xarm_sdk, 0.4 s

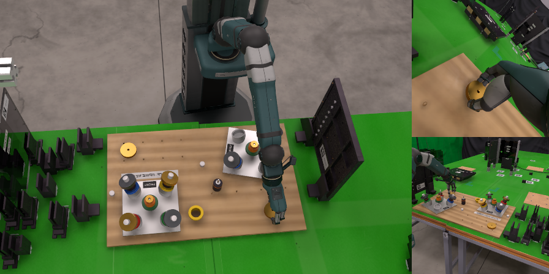R 740 8 27, 1 0 -100, 100 -1 1, 48, tips 15 14 124, 21 78 125, 4 78 125. Base. Camera 1157 -405 1448, -46 15 -88, 22 97 6
arm.set_servo_cartesian([740.2, 8.4, 26.7, 179.5, 0.0, 89.5])
arm.set_gripper_position(428)
arm.move_thumb(14.8, 14.5, 124.4)
arm.move_index(21.2, 77.8, 125.3)
arm.move_middle(3.9, 77.7, 124.8)
base.move(0.0, 0.0, 0.0)

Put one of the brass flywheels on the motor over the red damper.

arm.set_servo_cartesian([741.1, 7.8, 53.5, 179.2, 0.1, 89.5])
arm.set_gripper_position(295)
arm.move_thumb(16.0, 33.8, 121.2)
arm.move_index(20.5, 65.2, 123.4)
arm.move_middle(4.0, 72.3, 123.9)
